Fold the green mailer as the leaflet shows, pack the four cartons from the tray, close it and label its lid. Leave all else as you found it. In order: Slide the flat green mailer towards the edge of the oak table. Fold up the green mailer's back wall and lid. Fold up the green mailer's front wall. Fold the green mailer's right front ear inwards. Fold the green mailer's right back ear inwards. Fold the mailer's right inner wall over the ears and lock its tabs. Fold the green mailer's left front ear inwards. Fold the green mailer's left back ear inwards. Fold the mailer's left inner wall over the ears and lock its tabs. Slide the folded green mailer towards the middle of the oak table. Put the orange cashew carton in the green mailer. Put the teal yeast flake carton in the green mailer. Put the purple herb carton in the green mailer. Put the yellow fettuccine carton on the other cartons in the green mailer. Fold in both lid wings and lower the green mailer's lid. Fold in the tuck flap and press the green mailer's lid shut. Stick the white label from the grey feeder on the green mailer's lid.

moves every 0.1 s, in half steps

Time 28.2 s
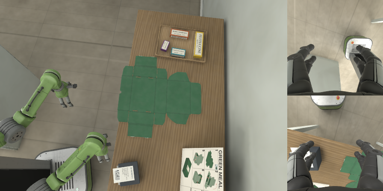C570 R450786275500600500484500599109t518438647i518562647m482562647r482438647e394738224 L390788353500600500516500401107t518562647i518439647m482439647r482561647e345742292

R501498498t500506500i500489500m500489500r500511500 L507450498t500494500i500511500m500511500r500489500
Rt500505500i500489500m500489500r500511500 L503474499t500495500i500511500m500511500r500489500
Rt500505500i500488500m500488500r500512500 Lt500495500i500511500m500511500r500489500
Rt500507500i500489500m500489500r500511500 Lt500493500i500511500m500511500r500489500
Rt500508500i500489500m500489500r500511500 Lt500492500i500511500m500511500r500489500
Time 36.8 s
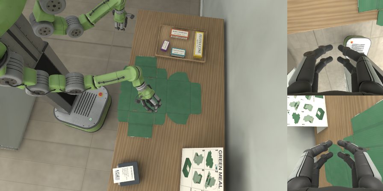C570 R523781330552562442427568508012t518486647i518514647m482514647r482486647e414743353 L469783475500600500470500405012t518514647i518486647m482486646r482514646e402743443

R569452456391414530500
R568452475383416535500
R563460493377418540500
R559466513371420539500
R551480533366422540500
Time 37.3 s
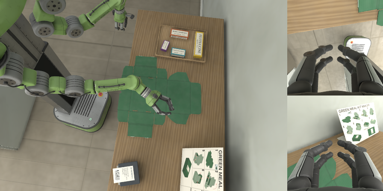C570 R541769325582524447446498416012t518486647i518514647m482514647r482486647e414744350 L469783475500600500470500405012t518514647i518486647m482486646r482514646e402743443

R542498551360424539500
R533514564357424536500
R523522573360426527500
R515506577374428515500
R510480573392432502500
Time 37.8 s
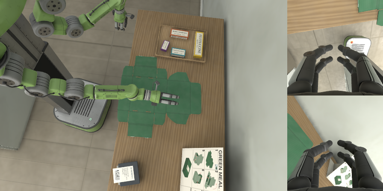C570 R550771342599508490505406467012t518486647i518514647m482514647r482486647e413747346 L469783475500600500470500405012t518514647i518486647m482486646r482514646e402743443

R501466567406436497500e497528480
R491474556413440498500
R480492546416440501500
R472512528418444506500
R470514505425452511500
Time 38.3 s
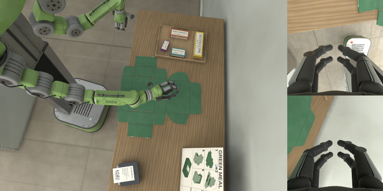C570 R548769357592519533502411546012t518486647i518514647m482514647r482486647e413750341 L469783475500600500470500405012t518514647i518486647m482486646r482514646e402743443

R468512483432460514500
R466508461439468519500
R464508443442476522500
R462508427446484524500
R460506415449490525500
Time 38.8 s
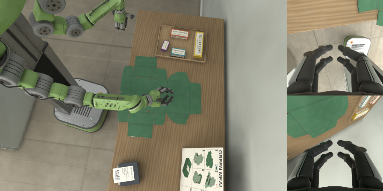C570 R540773347577553536496448585012t518486647i518514647m482514647r482486647e415746336 L469783475500600500470500405012t518514647i518486647m482486646r482514646e402743443

R458504410453494527500
R459500408456500525500
R458496410460502525500
R458492415465506523500
R462490423470506521500
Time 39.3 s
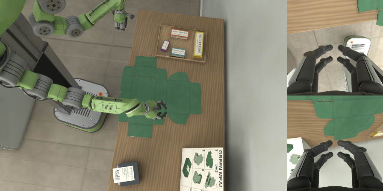C570 R530774326564575515501479598012t518486647i518514647m482514647r482486647e416742332 L468783475500600500470500405012t518514647i518486647m482486646r482514646e402743443

R464490432476506518500
R470488445480506513500
R476490458483506510500
R483492472488504508500
R489494485
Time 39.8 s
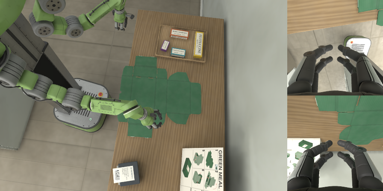C570 R522772310553584496508499600012t518486647i518514647m482514647r482486647e417740331 L468783475500600500470500405012t518514647i518486647m482486646r482514646e402743443

hold
hold
hold
L519494479504530495500
L541490462508558490500e508506497
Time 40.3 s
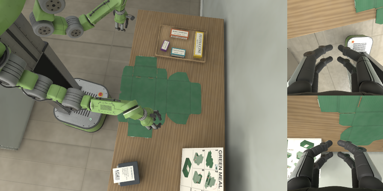C570 R522772309553585496508500600012t518486647i518514647m482514647r482486647e417740331 L471783473502600502458502409012t518514647i518486647m482486646r482514646e402743443

L551488451510574487500e509504495
Re503498499 L553488452510574487500e512512496
Re503496499 L554490450508574486500e518522498
L553490452508574486500
L551488453509574488500
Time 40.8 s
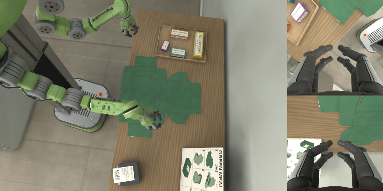C570 R522772309553585496508500600012t518486647i518514647m482514647r482486647e417739331 L484780462514599505415514449012t518514647i518486647m482486646r482514646e406747442

L551488453509574488500
R498498499 L551488453510574487500
L553490454510574487500
L553488454511574487500
L553488454516574487500
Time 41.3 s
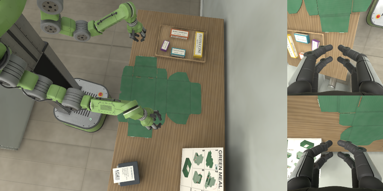C570 R522772309553585496508500600012t518486647i518514647m482514647r482486647e417739331 L500777448527596500405526519012t518514647i518486647m482486646r482514646e413750441

L551488451523572485500
L551488451527570485500
L551490451527568485500
L551490453527568485500
L553488454529570486500
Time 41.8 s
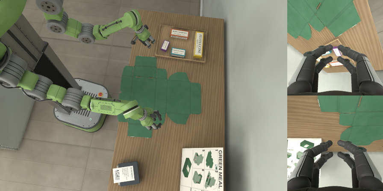C570 R522772309553585496508500600012t518486647i518514647m482514647r482486647e417739331 L514775436539592502439524575012t518514647i518486647m482486646r482514646e420753438

L553488454529570486500
L551488453527568485500
L551490453528568483500
L551488453530568484500
L549488457527564485500
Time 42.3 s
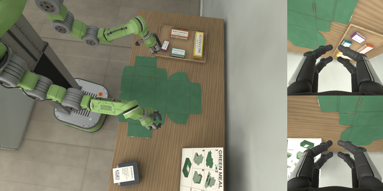C570 R522772309553585496508500600012t518486647i518514647m482514647r482486647e416739331 L529772424551586498495505600012t518514647i518486647m482486646r482514646e428753435

L530492473517542490500
L510496491506518496500
hold
hold
hold
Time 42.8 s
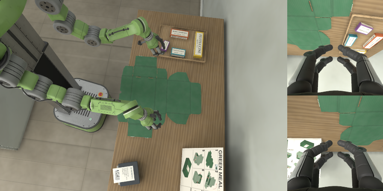C570 R522772309553585496508500600012t518486647i518514647m482514647r482486647e416739331 L532772422553585495509500600012t518514647i518486647m482486646r482514646e430753434

hold
hold
L497500501
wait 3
R497502501 L497502501
R498512499e504514500 L497512501
R498528499e504530500 L498528499e507536498
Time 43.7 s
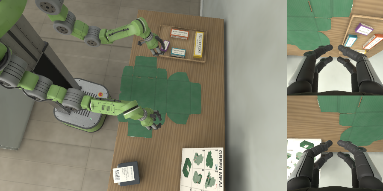C570 R522774309553585496508500600012t518486647i518514647m482514647r482486647e416740331 L531774422553585495509500600012t518514647i518486647m482486646r482514646e430754434

R498544499e504546500 L498542499e507552498
R497554501e503554499 L500552500e505558498
R497560501e502558501 L497560501e500558500
R497562501e500556500 L497564501e498556499
R498556499e502552501 L498556499e498552499
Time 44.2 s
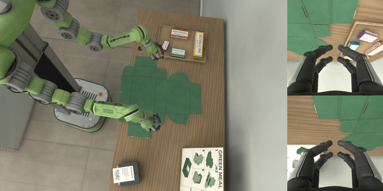C570 R522789309553585496508500600012t518486647i518514647m482514647r482486647e416754331 L532789422552585495509500600012t518514647i518486647m482486646r482514646e430768434

R496548499e503548499 L498548499e503548499
R498544499e503546499 L498544499e503546499
R497542501e503544499 L497542501e503544499
R497536501e504540500 L497534501e504542500
R497520501e504530500 L498520499e507532498
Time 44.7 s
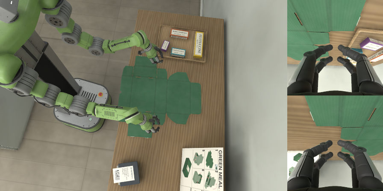C570 R522800309553585496508500600012t518486647i518514647m482514647r482486647e416766331 L532800422553585495509500600012t518514647i518486647m482486646r482514646e430780434

L498506499
R498498499
hold
hold
hold
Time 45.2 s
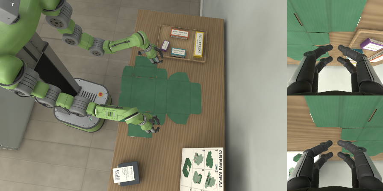C570 R522800309553585496508500600012t518486647i518514647m482514647r482486647e417768331 L531800422553585495509500600012t518514647i518486647m482486646r482514646e430782434

R513526501500502500500 L513526499
R524552499 L525552497
R520570499 L520570497
R506568500 L510570497501500498500
R497552501 L498552499
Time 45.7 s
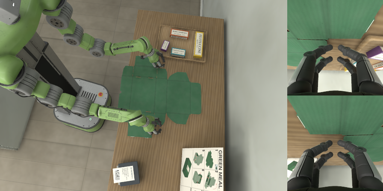C570 R526814309552585495509500600012t518486647i518514647m482514647r482486647e418769331 L536814422552585495509500600012t518514647i518486647m482486646r482514646e430784434

R489526500 L490526498
R466508489498502499500 L470508488500502500500
R440508478500504500500 L449508478
R423508472 L434508470502504501500
R417508470501504503500 L432508467i500498501
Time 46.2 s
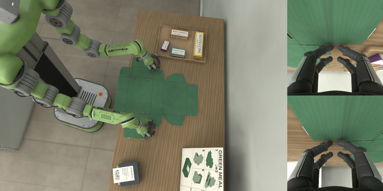C570 R514815305554584494511500599012t518486647i518514647m482514647r482486647e410775331 L526815417553584495510499599010t518514647i518488646m482486646r482514646e422787434

R417508470499504502500 L432508467499504502500i500497501
R420508468 L433508469499504502500
R419508470499502502500 L433508469499504502500i500496501
R425508472499504502500 L436508471t501499500i500496502
R449508482 L458508481499502502500i500496502
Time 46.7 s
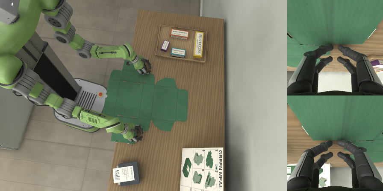C570 R496815298554584492514500599012t518486647i518514646m482514647r482486647e395781332 L511815410553584493513500599010t518514647i518488646m482486646r482514646e409790434

R480504492 L484504492i500495502
R503482503t500499500 L518484503492496510500t501500500
R510456513500500504500 L539462509483490515500
R500446528500500506500 L541458510472484521500i500499500
R480460546501500509500 L526474506466480527500i500502499
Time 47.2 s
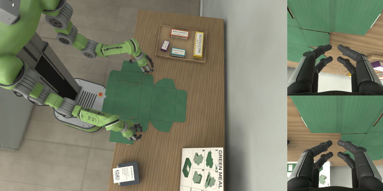C570 R495808301550586492514500599013t518486647i518514647m482514647r482486647e395779332 L516810410544589485504515599014t519514647i518484647m482486646r482514646e418786433

R463478556502500512500 L516486504460476531500t499500500
R458488558503500514500 L511488504460476531500
R456498558502498516500 L514492503460476531500
R456500556502498516500 L516494502460476530500
R458500558502500516500 L516494502460476530500
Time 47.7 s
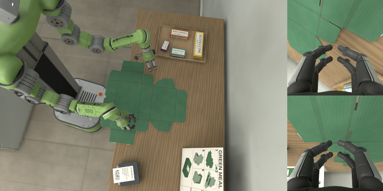C570 R484806316540591494514501599013t518486647i518514647m482514647r482486647e391778337 L520808410525588461475545586012t518514647i518485647m482486646r482514646e431779437

R457500560502500516500 L514492501460476531500
R455500560503500514500 L512492503460478531500
R454500557505500515500 L512494503460478530500
R454500557504500517500 L514494503460476530500
R456500558502500516500 L514494501460476530500
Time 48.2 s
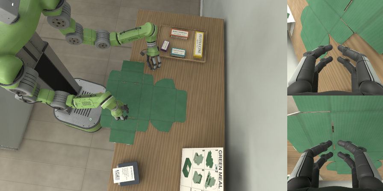C570 R473806331528596496514501599013t518486647i518514647m482514647r482486647e386777342 L524806410513575435445560558012t518514647i518485647m482486646r482514646e439773443

R456500558502500516500 L513494501462476530500
R458502558502500516500 L513496501462476530500
R459506559504500517500 L513496501460476531500
R463512561504500517500 L511496500460476530500e514500519
R471520562503500519500 L511496500460476530500e510506517
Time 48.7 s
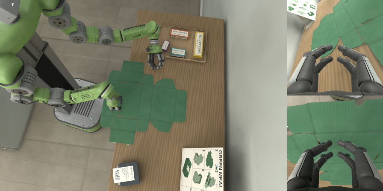C570 R463808346514599497514501599013t518486647i518514647m482514647r482486647e382773345 L527804410511552415420556523012t518514647i518485647m482486646r482514646e444771448

R478526562503498520500 L513496499460476530500
R480530561505498521500 L524506499464478527500
R482528557505500519500 L532514495470482522500
R488518536 L525512497481488514500
R492506514502500505500
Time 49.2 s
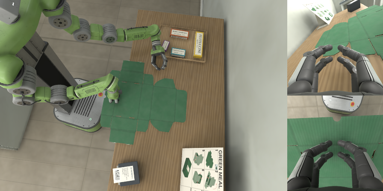C570 R459814359500600499514501599013t518486647i518514647m482514647r482486647e384770348 L533806409516532407409542498012t518514647i518485647m482486646r482514646e449770451

hold
hold
hold
hold
L499498497
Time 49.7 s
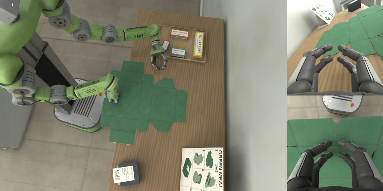C570 R458814359499600500514500599013t518486647i518514647m482514647r482486647e385770348 L533806409517532407409542498012t518514647i518485647m482486646r482514646e449770451

hold
L497498497
hold
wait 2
R499510497t500495500i500505500m500506500r500494500e502514501 L496498499e502496501
R499522497t500489500i500511500m500511500r500489500 L494498498e496500499
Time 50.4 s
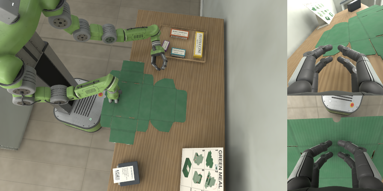C570 R459815359500600500514500599015t518484647i518515647m482515647r482485647e385771348 L533806409517532407409542498012t518514647i518485647m482486646r482514646e449770451

R497530497t500485500i500516500m500516500r500484500e502514501 Le496504499
R497526497t500486500i500515500m500515500r500485500
R495522496m500515501r500485501
Rm500514501r500486501 L500500496
Rt500499500m500511500r500490500 L505508472501500498500
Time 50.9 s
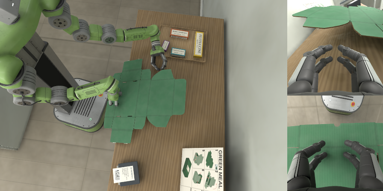C570 R458820358500600500514500599049t518467647i518532647m482530646r482469646e384773347 L533806409517532407409542498012t518514647i518485647m482486646r482514646e449770451

L509518445
L506522429501502498500
Rm500504501 L503522428501502498500
Rm500503501r500498501 L496520429
Rm500502501r500499501 L492518434
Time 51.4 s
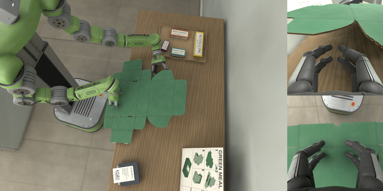C570 R458820358500600500514500599051t518467647i518533647m482536646r482463646e384773347 L535811393516532407410543499012t518514647i518485647m482486646r482514646e450771444

Rr500500501 L492510456
R500496500499500497500m500501501r500501501
R506474502498500493500m500500501
R514450508498500484500m500499501r500502500 Lr500501501
R532452517495500464500m500498500r500502500
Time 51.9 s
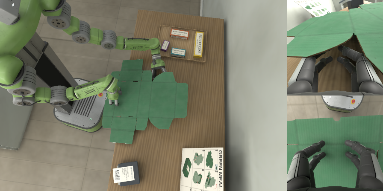C570 R460815359505600499514500599051t518467647i518533647m482536647r482464647e383773348 L534813387516532407410543499012t518514647i518486647m482486646r482513646e449772442

R546468525493500441500m500497500r500502500 L498500499501500498500r500501501
R557480529491500430500 Li500501500
R560482528491500425500 Lr500501500
R563484527489500425500
R559486525489500429500
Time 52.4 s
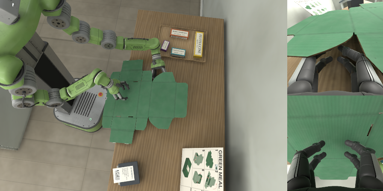C570 R474809365552585493514500599051t518467647i518533647m482534647r482466647e371784347 L534813387516532407410543499011t518514647i518486646m482486646r482514647e449772442

R540500518493498452500
R517516507
R504528500 Lr500502500
R503532499
R503534499 Li500499500r500502501
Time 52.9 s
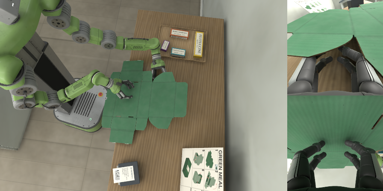C570 R482811368573567490513500599050t518467647i518533647m482534647r482466647e367788346 L534813387516532407410543499011t518514647i518487646m482486646r482513646e449772442

R501536498
R499532497 L498500499
Lt500501500
Rt501501500 Lr500504501
Ri500502501
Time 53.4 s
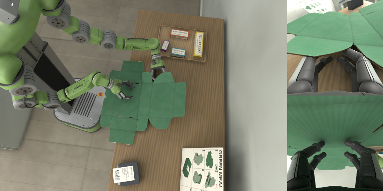C570 R483813368574566490514499599050t518466646i518532646m482534647r482466647e367788346 L534813387517532407410544499012t518514647i518486646m482486646r482512646e449772442

Rt501502500 Lt501500500r500505501
hold
Ri500503501 L500500500i500499501r500505501
hold
Lr500505501
Ri500503502 L501500498t500499499r500506501
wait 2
L493484497505514483500t499499500i500500499
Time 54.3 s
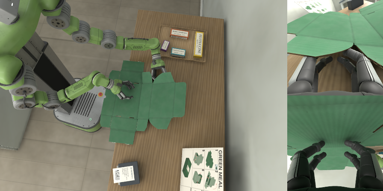C570 R483813368574566491513499599050t518466646i518532646m482534647r482466647e367788346 L534812387516532407410544499013t519514646i518486647m482486646r482514646e449772442

Rt502502501 L483466493510528463500
L478454489510534452500r500503501
Rt502503500i500504501 L473454487508536452500t500500501r500498500
L467460485508538454500r500496499
L464464483508538454500
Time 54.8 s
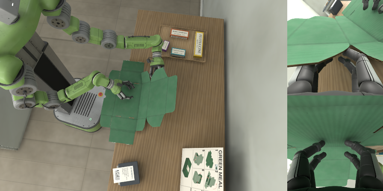C570 R483814368574566490513500599050t519467647i518532646m482534647r482466647e367788346 L527803385501535406439575527012t518514647i518486646m482486646r482516647e450771441

L460468482506536453500
Rt501502500i500504502 L455470482504536452500
L451474483504534452500
L448480484504532452500
L446490485506532451500
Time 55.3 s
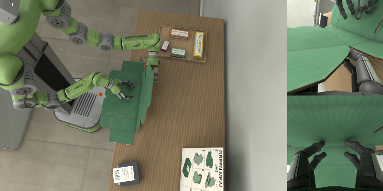C570 R483814368574566490513500599050t519467647i518532647m482534647r482466647e367788346 L515796381490541409486590542012t518513647i518486646m482486646r482514646e445773439

Ri500505501 L445498487509530450500
L444506489510528448500t500501499
L447510492510526452500
Rt501502499i500505501 L465508495507518471500t501502500
L486504499503508488500t501502500
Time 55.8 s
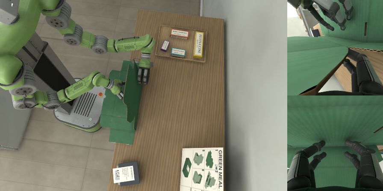C570 R483814368574566490513500599050t519467647i518533646m482534647r482466647e367788346 L504797379489552415528583548012t518513646i518485646m482486646r482514646e435779436

Li500501500m500501500r500499500
L502502501499498504500t500498499i500506498m500506498r500494498
L520500504496488522500t500494498i500511496m500511496r500489496
Rt501502500 L540498507493480540500t500492498i500514495m500513495r500487495
L553496508491474550500t500494498i500510496m500508496r500491496
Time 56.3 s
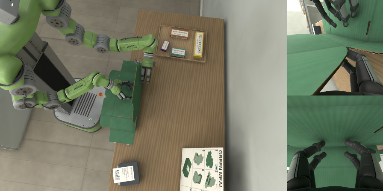C570 R483814368574566491513499599050t519467646i518533646m482534647r482466647e367788346 L509797380487547413509588546000t518508644i518495643m482494644r482506644e439777437

L554498511492472553500t500499500i500503499m500502499r500497499
Ri500505502 L553504512493468551500t500501501i500499501m500499500r500499500
L553512512494466549500t500506502i500489504m500492503r500508503
L552522514494464549500i500488504
Rt501502501 L552526516496462548500i500492502
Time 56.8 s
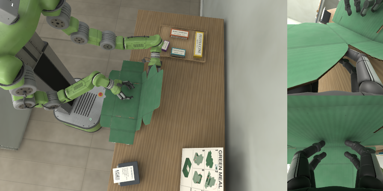C570 R483814368574566491513499599050t519467646i518533647m482534647r482466647e367788346 L521800382492538408464585538009t518512646i518487646m482488646r482511646e449771439

L552528516497462546500i500498501
L548528515498464544500r500501500
Rt501501500 L532518511497474529500i500501500
L513508505499488513500
L504500501
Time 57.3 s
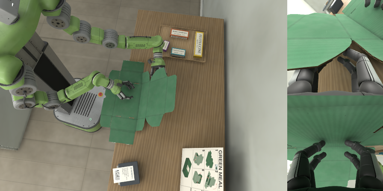C570 R483814368574566490513500599050t519467647i518533647m482534647r482466647e367788346 L530805385503535406434571525013t518514646i518485647m482486646r482514646e452769441

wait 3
Ri500506501
R498508499t500495499i500511500m500504499r500496499
R498490499t500488500i500518500m500510500r500490500
R496482477495488507500t500485500i500521500m500510500
R494482439487466516500t500492500i500512499r500493500
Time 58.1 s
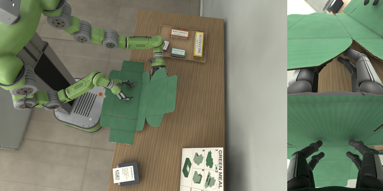C570 R483812367573568492511501599075t519457647i518547647m482541647r482459647e367788346 L530805385503535406434571525013t518514646i518485647m482486646r482514646e452769441

R490492406479448526500t500499500i500499500
R491496398477442530500i500493500e529494497 Le502496501
R494498396477440530500
R495498397477440530500 Li500501499
R495498399476440529500
